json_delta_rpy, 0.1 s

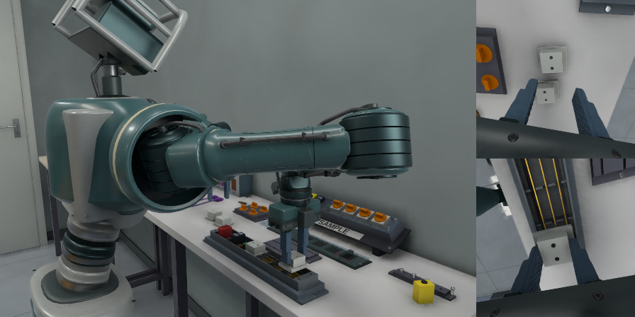R 332 -223 928, 0 0 -100, 100 -1 0, 35. L 405 208 948, 3 9 -100, -98 18 -1, 47. Base. Camera -203 -780 1288, 56 81 -18, 82 -57 -1

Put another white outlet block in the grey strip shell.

{"right": {"grip": 0.23}, "left": {"position": {"x": 4.1, "y": 9.8, "z": -1.7}, "rotation": {"roll": -1.0, "pitch": 0.2, "yaw": 3.8}}}
